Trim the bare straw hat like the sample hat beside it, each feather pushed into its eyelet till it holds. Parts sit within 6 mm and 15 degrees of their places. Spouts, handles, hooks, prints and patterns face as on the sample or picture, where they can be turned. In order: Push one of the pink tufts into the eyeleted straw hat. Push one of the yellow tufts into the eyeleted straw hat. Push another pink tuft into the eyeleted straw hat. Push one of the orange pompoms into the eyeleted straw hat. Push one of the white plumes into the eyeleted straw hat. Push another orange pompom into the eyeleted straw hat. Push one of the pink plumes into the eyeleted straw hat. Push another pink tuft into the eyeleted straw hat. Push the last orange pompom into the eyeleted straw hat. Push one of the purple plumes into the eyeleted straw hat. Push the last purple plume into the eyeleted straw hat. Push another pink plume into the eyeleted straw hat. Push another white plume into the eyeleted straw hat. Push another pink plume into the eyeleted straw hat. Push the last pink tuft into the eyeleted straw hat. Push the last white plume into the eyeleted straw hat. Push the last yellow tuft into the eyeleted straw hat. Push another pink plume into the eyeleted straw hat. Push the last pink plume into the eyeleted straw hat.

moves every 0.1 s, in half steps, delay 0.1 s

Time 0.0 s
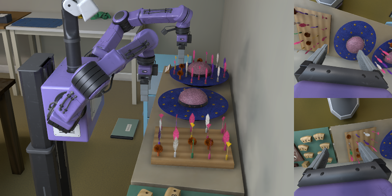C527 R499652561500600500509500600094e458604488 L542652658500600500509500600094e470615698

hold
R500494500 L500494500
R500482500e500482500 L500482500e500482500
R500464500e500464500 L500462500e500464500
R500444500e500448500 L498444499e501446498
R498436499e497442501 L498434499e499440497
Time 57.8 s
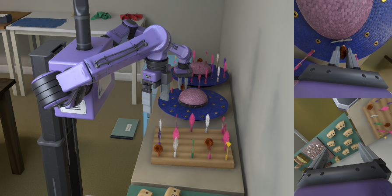C527 R507632501500600500555500584094e433604472 L552718714500600500401500487042e475633726

L498498499
L500496500
L500480500
L499456497
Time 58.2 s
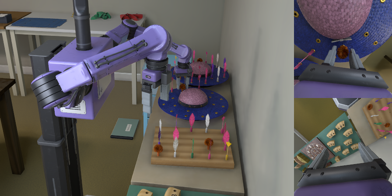C527 R507632501500600500555500584094e433604472 L552717714500600500401500487042e474634727

L497428490
L493414480500502500500
L487432467500516500500
L483460452502532501500e490516504
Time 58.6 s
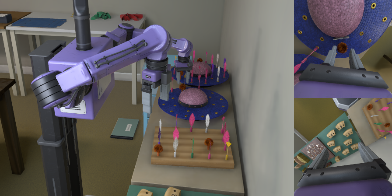C527 R507632501500600500555500584094e433604472 L552705712501600500401501489042e469640728

L480484442502544501500
L480494438501548503500
L480496438499550502500
L478498437499550502500
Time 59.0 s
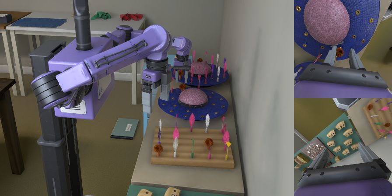C527 R507632501500600500555500584094e433604472 L548703702500600500401500515042e469641728

L478498437500550500500
L480498438500550500500
L480498438498550499500
L480498438497550501500
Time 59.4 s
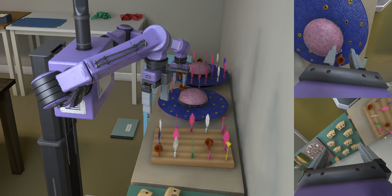C527 R507632501500600500555500584094e433604472 L545703692500600501409500542042e470640728

L480498438499550502500
L480498438500550500490
L478498437500550500500
L478498437500550500500
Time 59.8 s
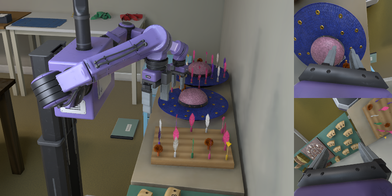C527 R507632501500600500555500584094e433604472 L541703682500600501425500566042e472636727

L480498438500548500500
L480498438500548500500
L480498438498550499500
L480498438497550501500
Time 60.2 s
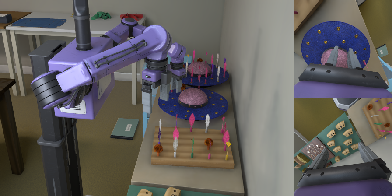C527 R507632501500600500555500584094e433604472 L538702671500600501446499584032e476629726

L480498438497550501500
L480498438499550502500
L480498436500550500500
L480498436500550500500
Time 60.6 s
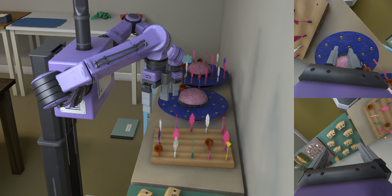C527 R507632501500600500555500584094e433604472 L534702660500600501476499597032e482623722

L480498438500550500500
L480498438498550499500
L480498438498550499500e535478473
L480498438498550499500e539484468
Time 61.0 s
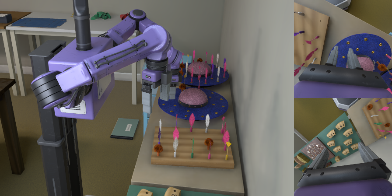C527 R507632501500600500555500584094e433604472 L531702651500600500501500600032e489617717

L480498438500550500500
L480496438500548500500
L478496437500550500500
L478498437499550502500
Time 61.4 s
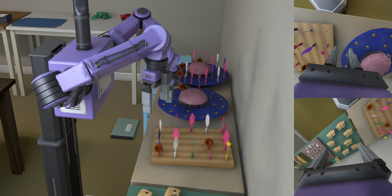C527 R507632501500600500555500584094e433604472 L528701641500600501528499596032e495614711

L478498437499550502500
L480498438498550499500e536490458
L480498438498548499500e536494458
L480498438498548499500e535494456
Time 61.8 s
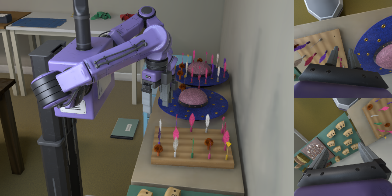C527 R507632501500600500555500584094e433604472 L524701631500600500554500584032e502611703

L480498438500550500500e536496452
L480498438500550500500
L480498438500550500500
L480498438499550502500
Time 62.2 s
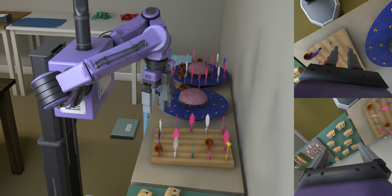C527 R507632501500600500555500584094e433604472 L521701620500600501576499565032e507610695

L480498438499550502500
L479498440499548502500
L481500445498544499500e526508457
L484504453498536499500
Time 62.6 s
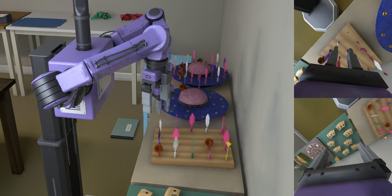C527 R507632501500600500555500584094e433604472 L517701611500600501591500542032e512610686

L490512466498526499500
L494518478500518500500
L496516490
hold
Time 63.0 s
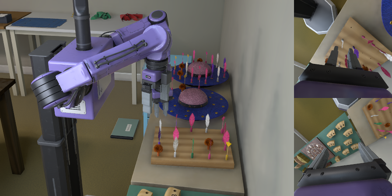C527 R507632501500600500555500584094e433604472 L516703606500600500595500530032e515612681

hold
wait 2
L500500500
L500514500
L501540503
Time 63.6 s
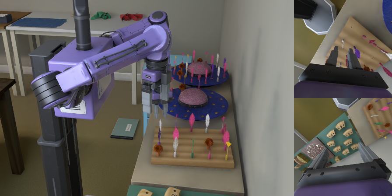C527 R507632501500600500555500584094e433604472 L516703606500600500595500530032e515612681

L501572503e519540486
L501598503e525558482
L501602503
L499590502
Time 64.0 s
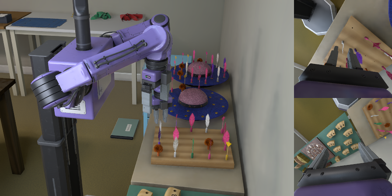C527 R507632501500600500555500584094e433604472 L516717606500600501595500530032e519619678

L500564500498500499494
L498538499
L500518500
hold
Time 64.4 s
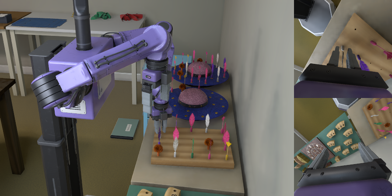C527 R507632501500600500555500584094e433604472 L516725606500600500595500530026e520624676

hold
hold
L500500500500500500474
hold
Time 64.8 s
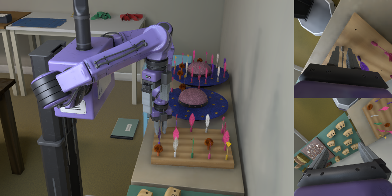C527 R507632501500600500555500584094e433604472 L516726606500600500595500530024e520624676

hold
hold
hold
hold
L498484499
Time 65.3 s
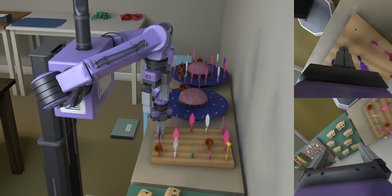C527 R507632501500600500555500584094e433604472 L516726606500600500595500530006e520624676

L499466502e493484512
L500440506e486468524
L504426517500498500500e479460537
L507436537500486500500e472464553
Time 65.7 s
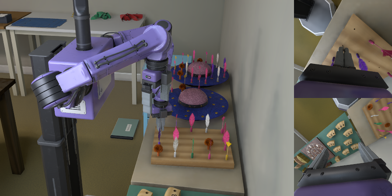C527 R507632501500600500555500584094e433604472 L516718607500600500595500530006e518620679

L514456557500470500500
L516478573502458501500
L518488578502452501500
L517492580502452501500e458496573
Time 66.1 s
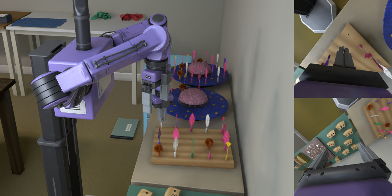C527 R507632501500600500555500584094e433604472 L519712617500600500588500548006e513616690

L517494580500452500500e453502574
L517494580500452500500e449508574
L517492580500450500500e446510569
L518492578502450501500
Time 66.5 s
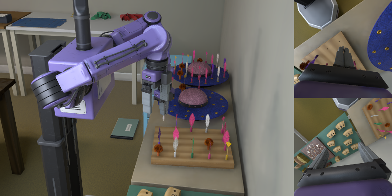C527 R507632501500600500555500584094e433604472 L522711630500600499571500570006e505617703

L518492578502450501500
L518494578502452501500
L518492578500452500500
L517492580500452500500e431532559
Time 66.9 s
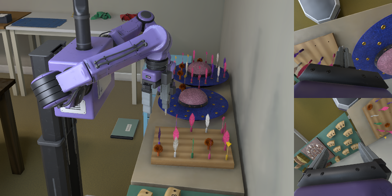C527 R507632501500600500555500584094e433604472 L525710643500600500549500587006e495619713

L517492580500452500500e431540554
L517492580502452501500e433544549
L517492580502452501500
L518492578502450501500
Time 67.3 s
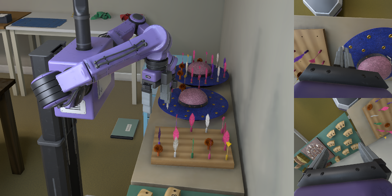C527 R507632501500600500555500584094e433604472 L528709656500600499524501597006e483626722

L519494581502450501500
L519494581502450501500
L519494581502452501500
L517492580502452501500
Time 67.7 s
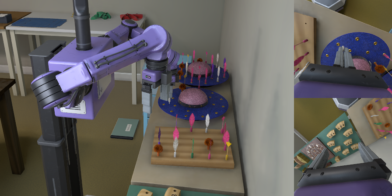C527 R507632501500600500555500584094e433604472 L531707669500600499496501600006e472636727

L517492580503452499500
L517492580501450498500
L519492581503450499500
L519492581502450501500
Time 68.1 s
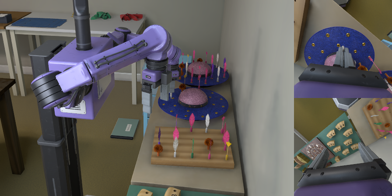C527 R507632501500600500555500584094e433604472 L534706682500600499468501595006e464646729

L517492580502452501500
L517496571500458500500
L513500559500464500500
L509510542500474500500
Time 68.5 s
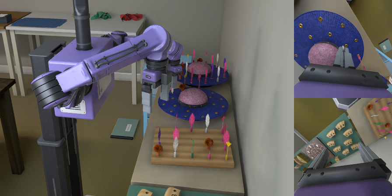C527 R507632501500600500555500584094e433604472 L537705694500600499446500584006e460650729

L506516528502484501500
L503516514
hold
L500502500501498498500
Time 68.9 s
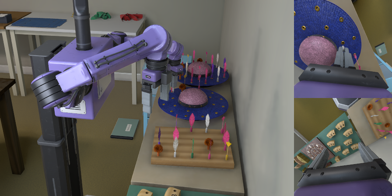C527 R507632501500600500555500584094e433604472 L538708698499600500440499580006e460650729

L500500500
hold
hold
L500516500
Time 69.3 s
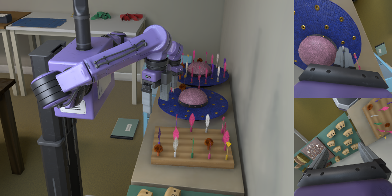C527 R507632501500600500555500584094e433604472 L537708698500600500439500579006e459650729

L501530498
L500544500
L500546500
L500542500
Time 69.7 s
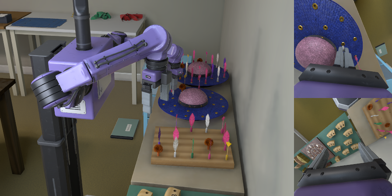C527 R507632501500600500555500584094e433604472 L538714698500600500439500579006e460650729

L500536500
L500532500
L500530500
L500522500e503504499
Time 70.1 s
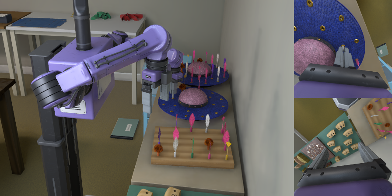C527 R507632501500600500555500584094e433604472 L537719698500600500439500579006e461649729

L500516500
L500508500
L500500500
L500498500
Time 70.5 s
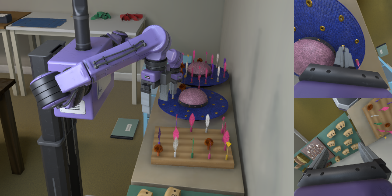C527 R507632501500600500555500584094e433604472 L537719698500600500439500579006e461650729

hold
hold
hold
L500498500500500500516
hold
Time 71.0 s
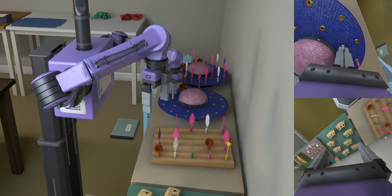C527 R507632501500600500555500584094e433604472 L538719698500600500439500579008e461650729

hold
hold
L500496500
L500480500
L500458500
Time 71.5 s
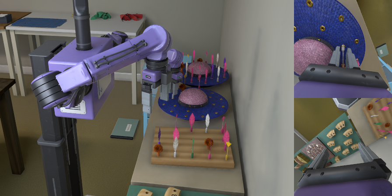C527 R507632501500600500555500584094e433604472 L538718698500600500439500579022e461650729

L500428500
L500404500
L500384500
L502376494
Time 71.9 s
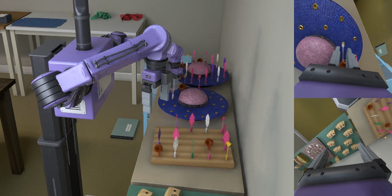C527 R507632501500600500555500584094e433604472 L538706698500600500439500579022e459650729

L510398463
L520432428
L530470393
L536494377
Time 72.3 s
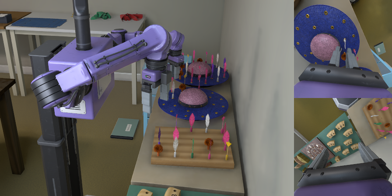C527 R507632501500600500555500584094e433604472 L539691691500600500439500579022e466641729

L538508369
L538512367498500499528
L538514367
L539514365
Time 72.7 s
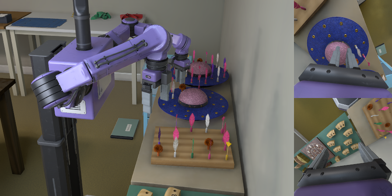C527 R507632501500600500555500584094e433604472 L546692668500600501439499579050e484624722

L539514365
L540514363
L539514365e593462397
L537512364e586474394
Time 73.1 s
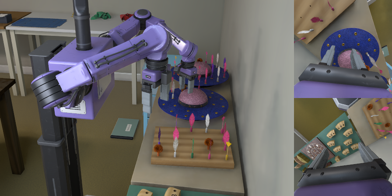C527 R507632501500600500555500584094e433604472 L552694646500600501439499579050e500613706

L537514364e581490390
L539514365
L539514365
L539514365
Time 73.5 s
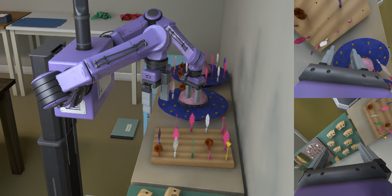C527 R507632501500600500555500584094e433604472 L558696627500600501439499579050e513612687

L539512365e549518377
L539512365e544530375
L539512365498500499500
L540514367
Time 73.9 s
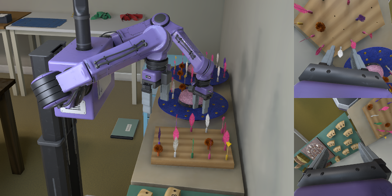C527 R507632501500600500555500584094e433604472 L564698605500600501439499579050e520615667

L535514380
L529516400
L520520433
L514522460
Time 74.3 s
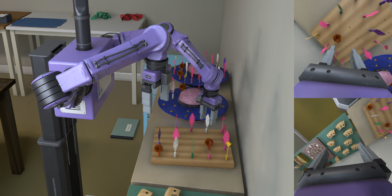C527 R507632501500600500555500584094e433604472 L569700586499600500439499579050e521621649

L509518484
hold
L503504499
hold
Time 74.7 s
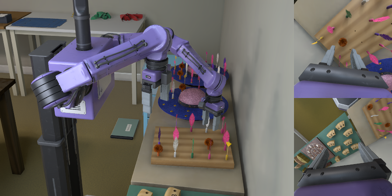C527 R507632501500600500555500584094e433604472 L570703583500600500439500579050e521623646

hold
L500528500e504522500
L500556500
L500590500
